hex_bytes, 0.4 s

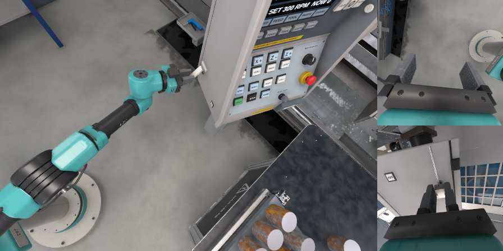R 56 612 412, 91 21 35, -36 0 93, 20. L -572 413 288, 46 89 3, -57 32 -75, 94. Camera 1640, 9 94 32, 100 -9 0

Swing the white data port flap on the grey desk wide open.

6CC80975486A8AB818D1D800800800800800800000
